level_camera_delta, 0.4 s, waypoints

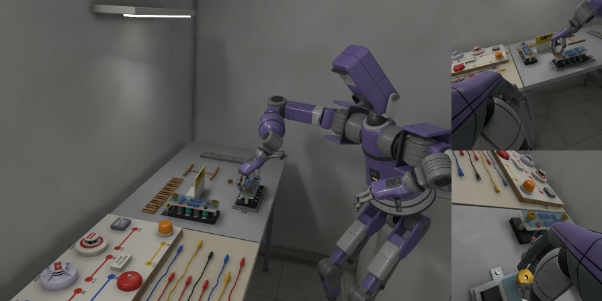R 126 675 1385, -1 100 -1, -89 -1 -45, 15, tips 12 32 123, 24 61 125, 7 65 125, -10 41 59. L 486 520 999, 10 91 41, 97 0 -25, 96, tips 15 12 123, 21 -106 124, 4 -106 125, -13 -107 122. Base. Camera 1582, 2 35 94, 100 -5 0

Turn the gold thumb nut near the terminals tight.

R500499499500522500485t508530487i497485494m499483492r500500498 L500500500 B500500500
